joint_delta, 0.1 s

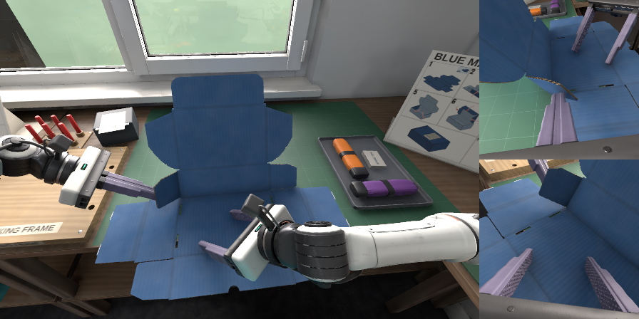R joints 56 39 -87 134 -159 63 -125, 395 16 780, 52 53 -67, 72 -70 0, 91. L joints 85 61 -104 88 -32 55 -89, 486 177 812, 3 -82 -58, -100 -4 -1, 0. Torso joints 255. Base. Head -5 43. Camera 151 -7 1228, 72 -6 -69, -8 -100 0

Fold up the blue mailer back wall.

R497499496487515496500500 L512485500553479456554500 B500500500
